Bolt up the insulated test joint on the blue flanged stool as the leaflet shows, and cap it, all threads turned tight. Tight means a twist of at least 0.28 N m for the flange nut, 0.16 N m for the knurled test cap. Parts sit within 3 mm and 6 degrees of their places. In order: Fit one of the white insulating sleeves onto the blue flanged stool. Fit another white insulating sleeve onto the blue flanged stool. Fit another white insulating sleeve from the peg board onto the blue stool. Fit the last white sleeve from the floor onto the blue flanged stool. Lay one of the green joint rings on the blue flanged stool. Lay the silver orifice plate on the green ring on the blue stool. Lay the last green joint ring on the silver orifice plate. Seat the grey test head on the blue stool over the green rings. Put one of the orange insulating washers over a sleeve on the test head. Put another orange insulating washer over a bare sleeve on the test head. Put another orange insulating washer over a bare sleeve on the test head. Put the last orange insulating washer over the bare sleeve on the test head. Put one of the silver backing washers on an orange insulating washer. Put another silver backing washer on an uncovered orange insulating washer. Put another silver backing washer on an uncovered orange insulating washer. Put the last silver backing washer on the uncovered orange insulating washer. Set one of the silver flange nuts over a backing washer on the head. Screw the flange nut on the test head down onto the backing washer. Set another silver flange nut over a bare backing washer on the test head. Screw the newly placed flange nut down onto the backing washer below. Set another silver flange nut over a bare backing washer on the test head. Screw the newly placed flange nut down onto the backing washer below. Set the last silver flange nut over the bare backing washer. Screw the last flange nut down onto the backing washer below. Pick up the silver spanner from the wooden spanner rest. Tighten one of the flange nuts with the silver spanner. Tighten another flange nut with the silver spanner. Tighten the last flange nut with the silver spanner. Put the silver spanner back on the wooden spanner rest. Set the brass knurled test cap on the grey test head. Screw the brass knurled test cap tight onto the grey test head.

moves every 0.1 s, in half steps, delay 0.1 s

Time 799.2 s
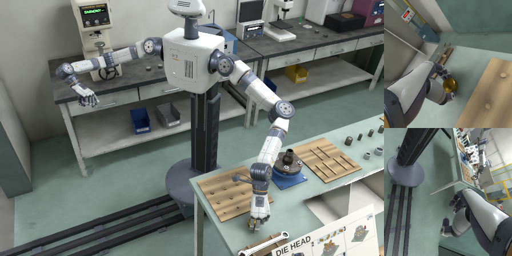C537 R357728595495597475598500481022t516521607i517572608m507544574r490540566l478539560e374697675 L559772440500600500512500599035t515479624i524429626m506429625r490460561l479461556e599700535

Lt501484497i499509498l500500498
L500490500t501483496r500499497l500499498
L500472500m500508497l500499498
L505446507
L514422518t501482496m500509497r499499499l500499499
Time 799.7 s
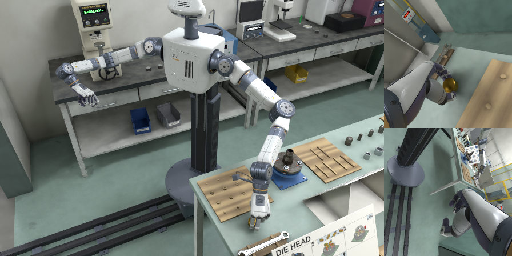C537 R357728595495597475598500481022t516521607i517572608m507544574r490540566l478539560e374697675 L559769440500600500512500599035t515479624i524429625m506429625r491459557l479460552e600699535

L525406532500502500500t501481495i499510497l500499499
L532400544t501480495r499499499
L536402550500504500500i499510498r500499499l500499499
Re500502500 L536402555e523294509
L534404554502504501500e495290511
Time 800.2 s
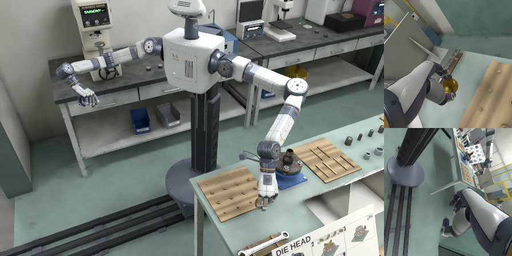C537 R357728595495597475598500480022t516521607i517572608m507544574r490540566l478539560e374697675 L566745450501600499514501599035t515479624i524429625m506429625r490458556l478458551e612663538

L538404556
L542414560502502501500
L548428565500502500500
L557452576
L560474582502502501500
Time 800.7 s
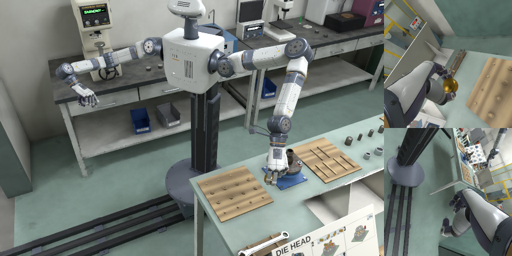C537 R356728595495597475598500480022t516521607i517572608m507544574r490540566l478539560e374697675 L576727464501600499516501599035t514479624i524429625m506429625r490458556l478458551e608631545

L565488591502504501500
L565496591
L566502594500502500500
L566508594500502500500
L568512595500504500500
